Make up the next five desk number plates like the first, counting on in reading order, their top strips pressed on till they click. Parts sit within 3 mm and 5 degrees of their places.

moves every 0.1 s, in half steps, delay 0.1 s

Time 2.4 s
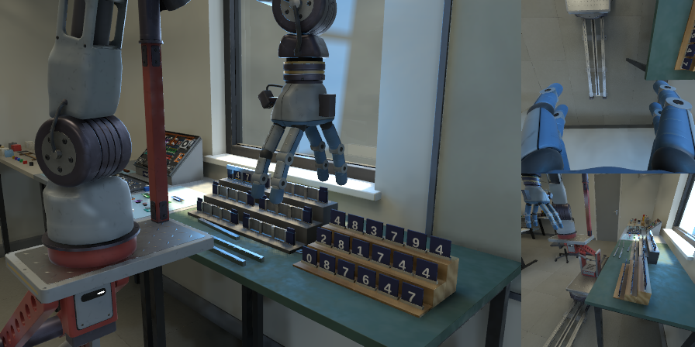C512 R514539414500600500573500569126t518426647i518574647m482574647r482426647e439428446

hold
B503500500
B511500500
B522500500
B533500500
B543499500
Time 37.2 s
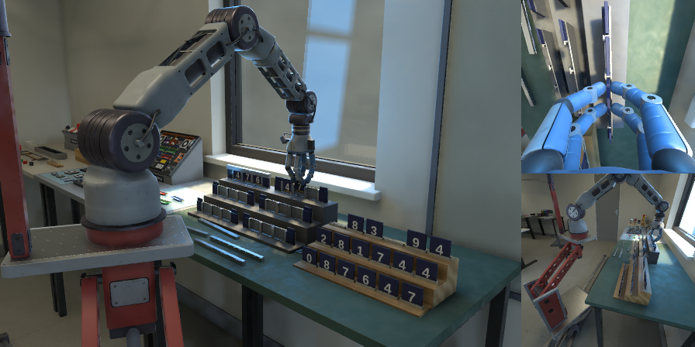C512 R534582609501600501574498568008t518488647i518512647m482513647r482489647e481470547

R516484423m500502500
R522500401
R522514397
R522524397
R522526397
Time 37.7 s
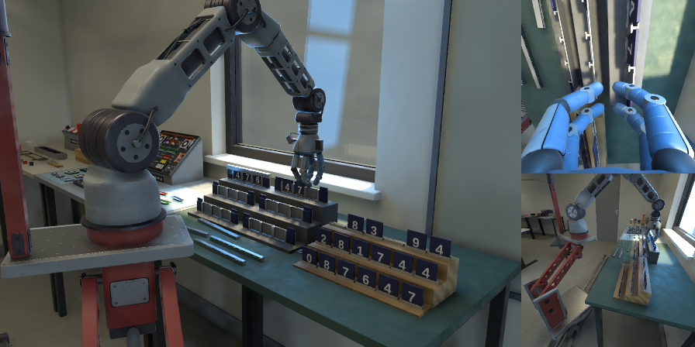C512 R538582589501600501574498567013t518486647i518514647m482515647r482486647e482462537

R522526397
R520526396
R522526397
R522526397
R522526397
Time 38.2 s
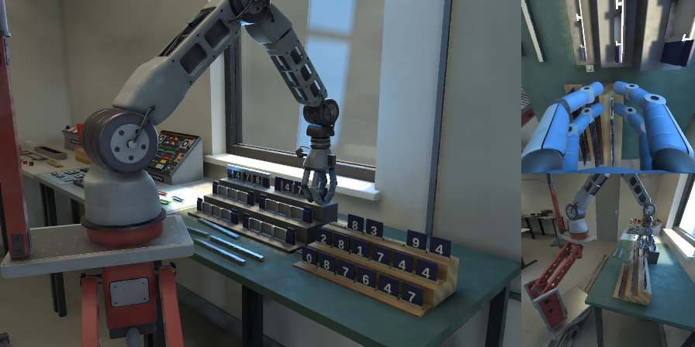C512 R543588563501600501574498568013t518486647i518514647m482515647r482486647e487458525

R522526397
R522526397497498501500
R522528397
R521530398
R521532398
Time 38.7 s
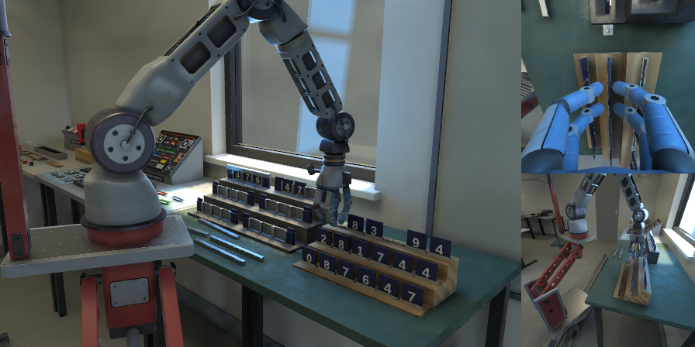C512 R548595536501600501573499568013t518486647i518514647m482515647r482486647e494458513

R521542403
R520554412
R514566429
R510572448
R506564471
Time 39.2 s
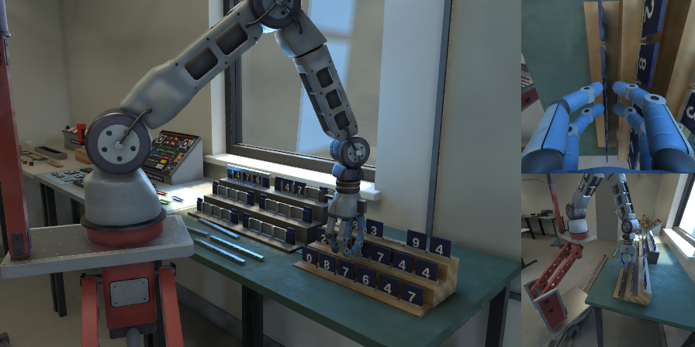C512 R553608514500600500573499568013t518486647i518514647m482515647r482486647e504463502

R502548489
R500524500
R502508501
R502504501i500502500
Rm500503501
Ri500503501
Ri500504501m500504501
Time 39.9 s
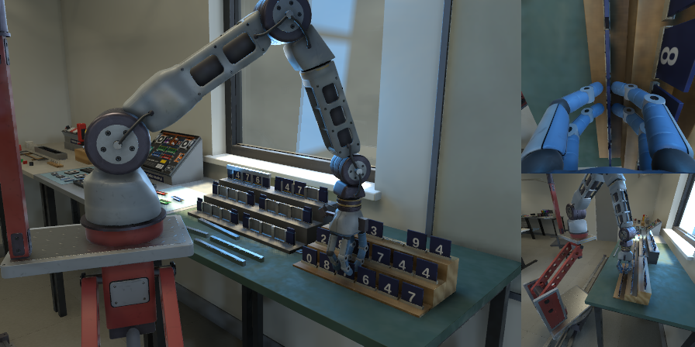C512 R553616512501600500573499568011t518486647i518512646m482512646r482486647e510470501

hold
Ri500504501
Ri500505501m500505501
Rm500505502
Rt500502500i500502501m500502501r500503499
Rt500505500i500497501m500497501r500506500
R502502501499502502500t500505500
Rt500505500i500496500m500496500r500505500
R499504502t500505500i500495500m500495500r500506500
R499504502499500502500t500505500i500495500m500495500
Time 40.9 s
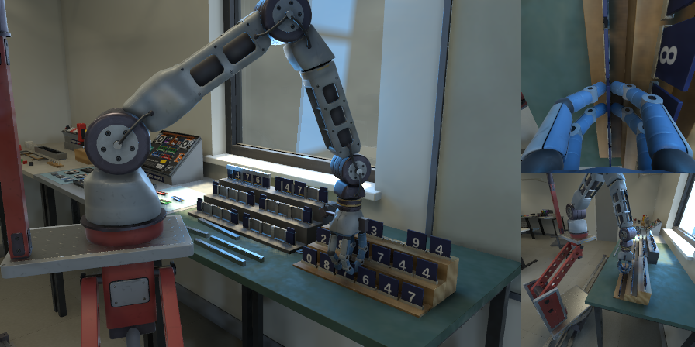C512 R553616512501600500573499568003t518491647i518510647m482510647r482491647e510470501

Rt500502498i500497498m500496498r500505497
R500500500t500506496i500490495m500490495r500511494
R500494500t500510494i500485492m500484491r500516491
R500470500t500511495i500485493r500517492
R501446503r500516492
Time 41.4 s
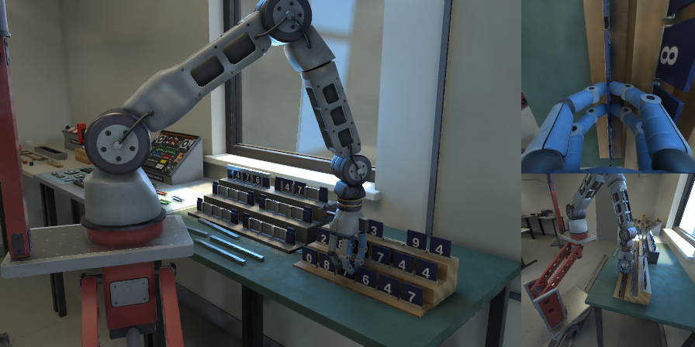C512 R553616512500600500573500568000t518493646i518508646m482508646r482493646e509469501

R499420513m500485493
R497410528501500503500i500485493
R492418556502500504500
R490436583504500505500
R488448598504500505500
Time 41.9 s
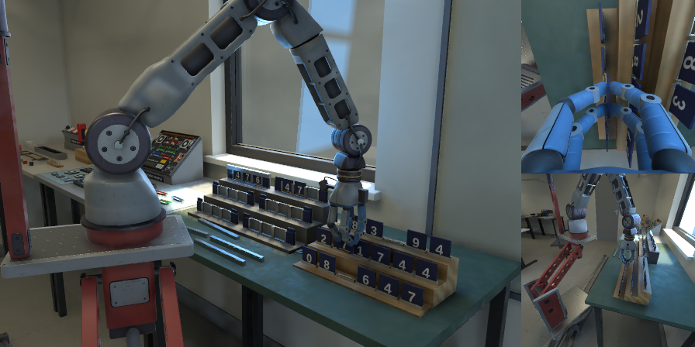C512 R552597520499600501574500568000t518493646i518508646m482508646r482493646e498458504

R489452601504500505500
R488460602505500503500
R486466606505500503500
R486470606504500505500
R487470607506500506500
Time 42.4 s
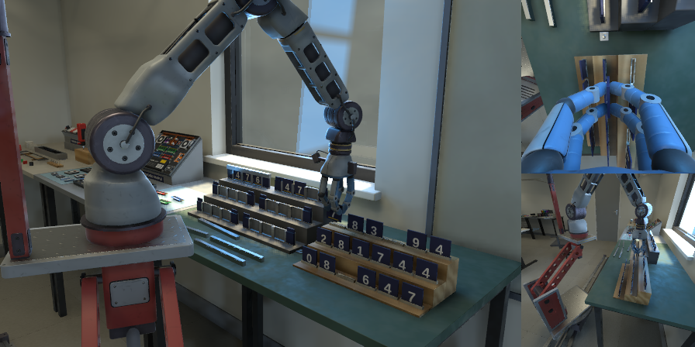C512 R550586543496600504574500568000t518493646i518508646m482508646r482493646e493456512

R487470607507500504500
R487468607505500503500
R487468607505500503500
R487470607506500506500
R487470607506500506500
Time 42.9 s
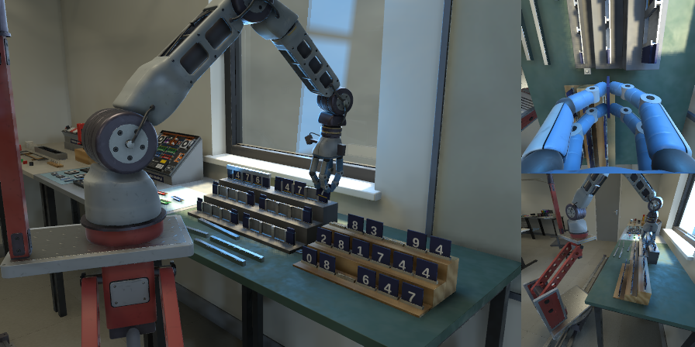C512 R546578573492599508573500568000t518493646i518508646m482508646r482493646e489459526

R487472607505500503500
R489482601505500503500
R491498590505500503500
R494520557
R495530525502500501500
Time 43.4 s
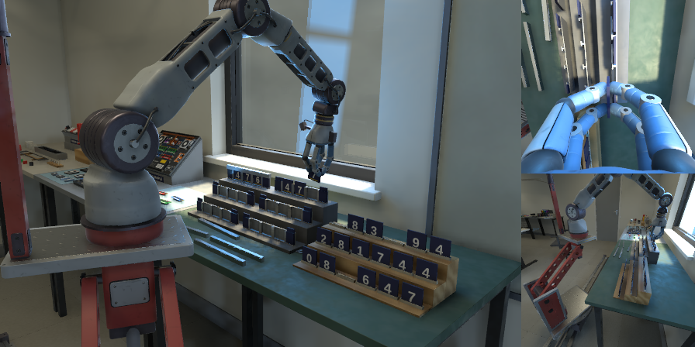C512 R544573597489599512573500568000t518493646i518508646m482508646r482493646e488465535

R500524504
R500510500
hold
hold
hold
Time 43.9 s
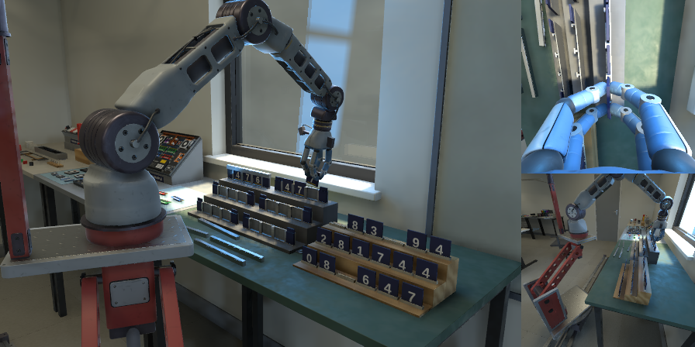C512 R543577600488599513573500568000t518493646i518508646m482508646r482493646e489469537

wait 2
R500506500503498499500
R500512500504496500500
R498514499503496499500
R500512500
R503508502
R508504502
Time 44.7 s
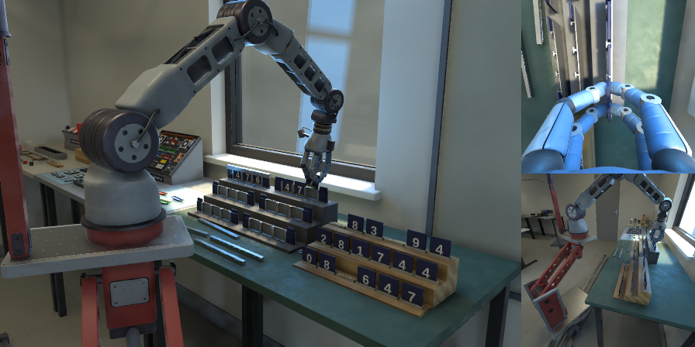C512 R543580600489598514572498569000t518493646i518508646m482508646r482493646e490470538

R507502500497500498500
R507502497494500494500
R500504500490500489500
R496506502486500485500
R492514505485500486500
